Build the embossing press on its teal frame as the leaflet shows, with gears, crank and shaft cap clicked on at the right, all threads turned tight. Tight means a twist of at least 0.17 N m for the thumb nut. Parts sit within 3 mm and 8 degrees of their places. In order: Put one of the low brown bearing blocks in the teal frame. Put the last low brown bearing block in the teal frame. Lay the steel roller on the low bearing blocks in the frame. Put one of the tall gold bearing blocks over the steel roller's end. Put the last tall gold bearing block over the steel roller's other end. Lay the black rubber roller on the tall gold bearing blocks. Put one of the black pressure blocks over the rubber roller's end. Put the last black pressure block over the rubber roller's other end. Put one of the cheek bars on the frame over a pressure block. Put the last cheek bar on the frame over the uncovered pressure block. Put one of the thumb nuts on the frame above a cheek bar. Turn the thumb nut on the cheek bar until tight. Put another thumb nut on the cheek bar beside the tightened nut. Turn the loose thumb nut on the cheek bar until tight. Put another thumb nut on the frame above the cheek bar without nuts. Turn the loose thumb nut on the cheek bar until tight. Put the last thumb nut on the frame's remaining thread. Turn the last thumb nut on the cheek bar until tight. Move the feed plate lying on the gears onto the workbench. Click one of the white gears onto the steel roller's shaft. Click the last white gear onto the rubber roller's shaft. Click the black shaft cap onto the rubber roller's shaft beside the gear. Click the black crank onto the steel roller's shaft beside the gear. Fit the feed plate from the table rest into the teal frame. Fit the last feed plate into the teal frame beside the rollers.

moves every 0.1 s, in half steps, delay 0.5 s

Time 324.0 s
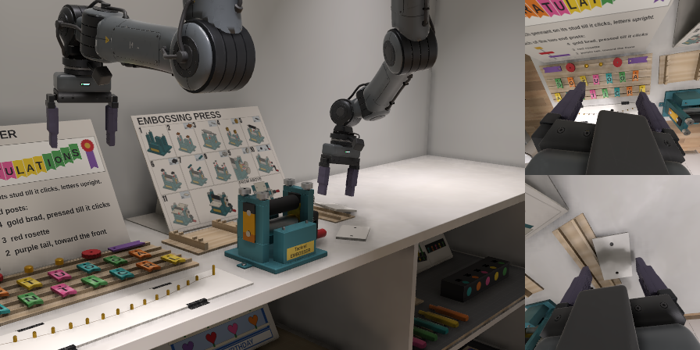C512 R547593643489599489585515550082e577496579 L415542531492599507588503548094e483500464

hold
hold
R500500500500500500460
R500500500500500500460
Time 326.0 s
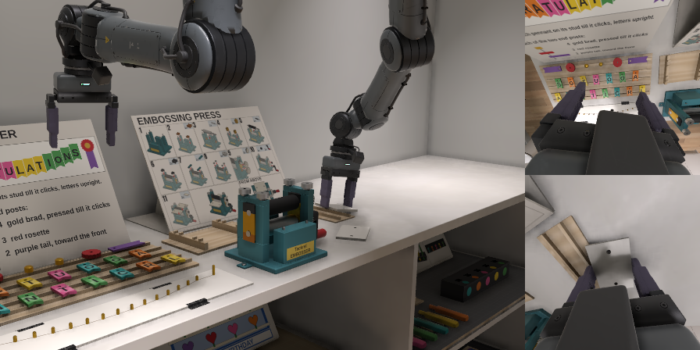C512 R548600644490599489585514550067e576495583 L415542531493599507588503548094e483500464

Re467504481
R500494500e471504480
R500476498e485504475
R492454488502494500500
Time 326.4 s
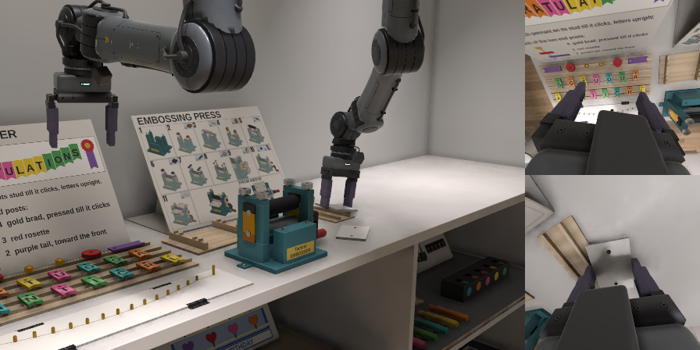C512 R547600643489599489585515550067e570497577 L415542531492599507588503548094e483500464

R476438465504478503500
R457436439503460505500
R441446417505446505500
R432456408505440507500
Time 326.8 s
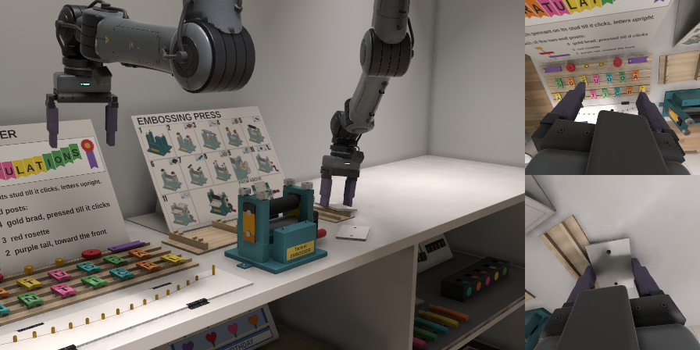C512 R547598643489599489585515550067e562499571 L415542531492599507588503548094e483500464

R431460403505436507500
R429460403507436507500
R429460401507436507500
R429462401505436507500
